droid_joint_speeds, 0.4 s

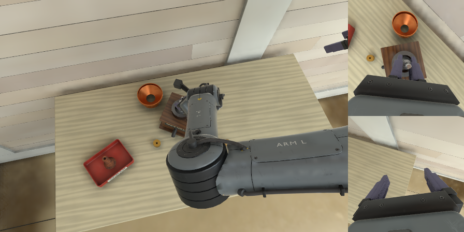R joints -33 -1 -1 138 10 -76 165, 339 -255 265, 49 -2 -87, 8 -100 6, 94. L joints 56 59 -101 99 -23 -42 -59, 491 355 154, 51 13 -85, 24 -97 0, 21. Torso joints 643. Base. Camera 165 598 955, 34 -22 -92, -55 -84 0

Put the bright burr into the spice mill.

[0.00, 0.00, 0.00, 0.00, 0.00, 0.00, 0.00, 0.00, 0.00, 0.00, 0.00, 0.00, 0.01, 0.00, 0.00, 0.53, 0.000, 0.000, 0.000, 0.000]
